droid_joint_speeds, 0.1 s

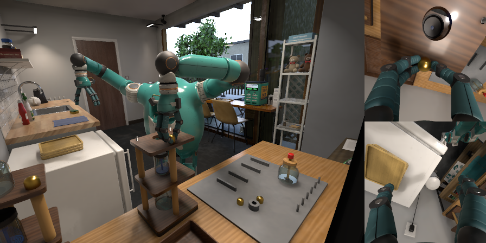R joints 74 126 -43 123 125 -99 -64, 249 -421 1157, 0 -1 -100, 0 100 -1, 126, tips 0 -75 146, 12 74 147, -12 74 147. L joints 107 60 -78 83 -73 96 -151, 516 204 1100, 0 -1 -100, -95 30 0, 19, tips 0 19 146, 12 -17 146, -12 -18 146. Torso joints 479. Base. Camera 1029 420 1315, -91 -31 -28, -31 95 -5

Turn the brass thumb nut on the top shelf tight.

[0.00, 0.00, 0.00, 0.00, 0.00, 0.00, 0.00, 0.00, 0.000, 0.000, 0.000, 0.000, 0.000, 0.000, 0.000, 0.000, 0.000, -0.01, 0.00, 0.02, -0.02, 0.01, 0.02, -0.23, 0.97, 0.000, 0.000, 0.000, 0.000, 0.000, 0.000, 0.000, 0.000, 0.000, 0.000, 0.000, 0.000, 0.00]
